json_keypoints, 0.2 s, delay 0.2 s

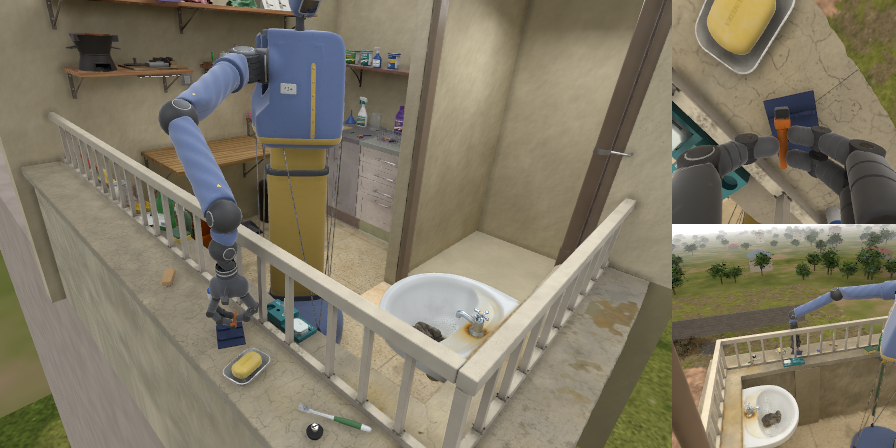R 935 -224 879, -7 5 -100, -8 -100 -4, 7, tips 0 -17 159, 15 13 160, -15 13 161. Base. Camera 1935 -67 1693, -89 12 -43, 11 99 5
{"arm": {"points": [942.8, -230.1, 998.3, 935.8, -211.0, 879.2, 933.8, -238.0, 878.1], "thumb": [0.0, -16.5, 158.7], "index": [15.2, 12.6, 160.5], "middle": [-15.2, 13.4, 160.6]}, "base": [0.0, 0.0, 0.000]}

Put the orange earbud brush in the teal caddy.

{"arm": {"points": [932.1, -241.3, 1044.9, 938.2, -221.8, 925.9, 935.2, -247.3, 924.4], "thumb": [0.0, -16.3, 158.2], "index": [15.2, 11.7, 159.3], "middle": [-15.2, 13.3, 159.6]}, "base": [-0.1, -0.1, 0.000]}
